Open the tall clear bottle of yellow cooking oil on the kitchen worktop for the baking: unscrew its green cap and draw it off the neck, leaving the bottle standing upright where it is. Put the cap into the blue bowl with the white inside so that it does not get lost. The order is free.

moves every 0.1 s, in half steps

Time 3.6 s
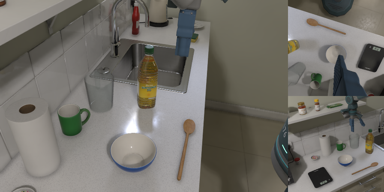C536 R525566383499600500475500403090e617474383

R504498502500500500470
R501498507500506500500
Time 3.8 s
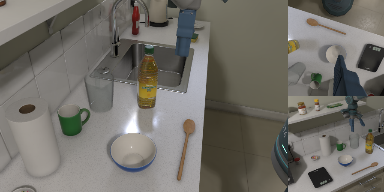C536 R525566383500600500475500403090e618474383

R500502518500518500500
R495506538500538500500
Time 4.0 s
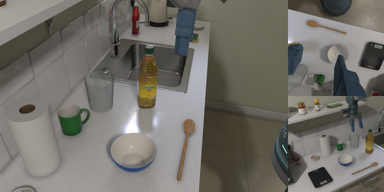C536 R525567384500600500469500405064e617474383

R490510562500562500500
R486512582502582501500
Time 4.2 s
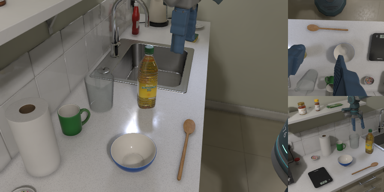C536 R523568392500600500444500417060e615475385

R485516595502594501500
R485518599502600501500
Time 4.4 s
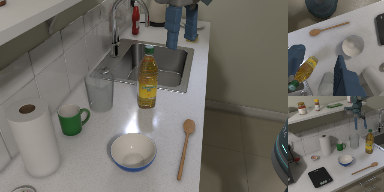C536 R522570403500600500419500442060e613476389

R484520601502602501500
R483520599502602501500
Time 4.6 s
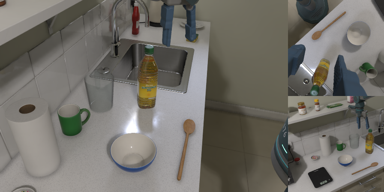C536 R520573413500600500403500476060e610479393

R483520599502602501500
R483522599502602501500
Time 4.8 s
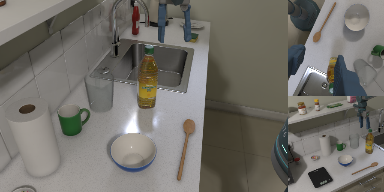C536 R518575424500600500401500512060e606481397

R483524599502602501500
R484524597502602501500
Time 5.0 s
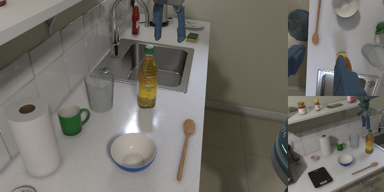C536 R516577432500600499408500539060e603484402

R484526597503602499500
R485528595503602499500
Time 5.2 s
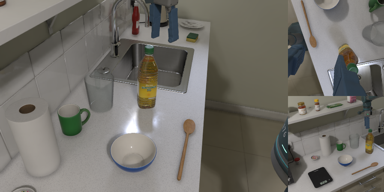C536 R514581444501600499435501576060e599488407

R483532594502602501500
R484534588504596502500
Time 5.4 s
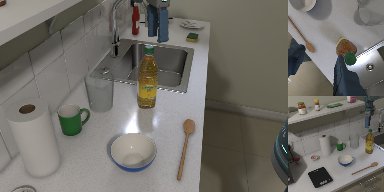C536 R512584455500600499467501595060e595493413

R486534578504588502500
R490528557502570501500
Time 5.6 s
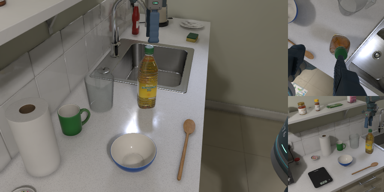C536 R510588463500600500497501600060e593498418

R494520535502546501500
R499510515502524501500
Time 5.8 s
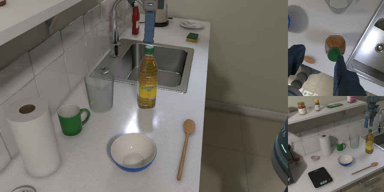C536 R510591466500600499511501599060e591501421

hold
hold
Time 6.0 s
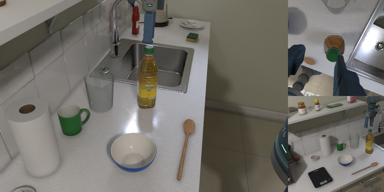C536 R510591466500600500513500599060e591502421

R502498496
hold
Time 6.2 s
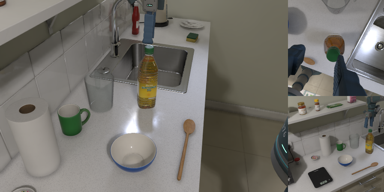C536 R510591466500600500513500599060e591502421

hold
R502496496
R504494493
